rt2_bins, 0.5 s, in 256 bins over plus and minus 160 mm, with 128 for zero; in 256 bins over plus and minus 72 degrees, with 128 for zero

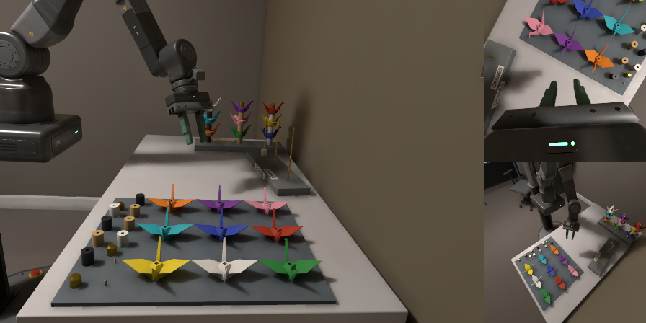R 558 -145 155, 25 -34 -91, -82 -58 -1, 33. Base. Camera 598 -1026 381, 9 95 -31, 99 -7 7

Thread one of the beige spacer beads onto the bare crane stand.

0 70 52 108 128 128 99 180 128 128 128
